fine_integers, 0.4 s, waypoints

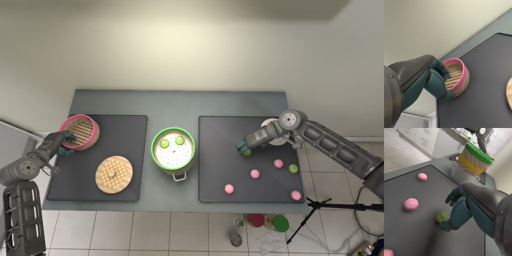R 412 -246 59, -11 -2 -99, -17 99 0, 55, tips 15 11 124, 24 82 126, 6 82 125, -10 40 66. L 423 499 86, 15 0 -99, -99 1 -15, 34, tips 15 -22 124, 21 -71 125, 4 -72 125, -13 -72 122. Base. Head 0 69. Camera 216 0 818, 36 0 -93, 0 -100 0
41229,-24645,5856,2563,-30241,115,5541,1455,1134,12447,2412,8191,12552,627,8161,12509,-991,4028,6599,42300,49911,8553,-21369,21495,-1668,3408,1520,-2240,12398,2092,-7144,12535,396,-7152,12537,-1279,-7151,12169,0,0,0,4,12000

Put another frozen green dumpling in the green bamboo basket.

41201,-24690,3483,2570,-30247,124,4406,1460,1740,12450,2414,7432,12554,625,7452,12511,-986,4010,6522,42324,49907,8557,-21368,21495,-1667,3411,1494,-2168,12397,2098,-7205,12525,394,-7173,12535,-1224,-7159,12196,0,4,0,0,12000
